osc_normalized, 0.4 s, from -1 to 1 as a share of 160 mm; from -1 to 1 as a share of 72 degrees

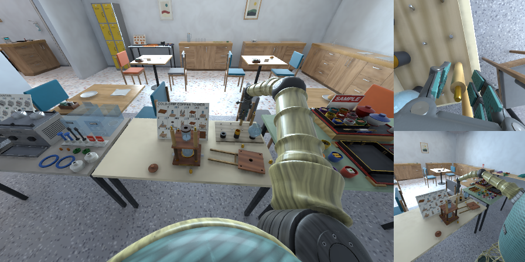R 796 -839 108, 0 0 -100, 49 -87 1, 50. Base. Head -27 41. Camera 126 -53 771, 67 -33 -66, -45 -89 -1

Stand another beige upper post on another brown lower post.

[-0.002, 0.012, 0.003, 0.000, 0.000, 0.000, 0.11, 0.000, 0.000, 0.000, 0.000, 0.000]
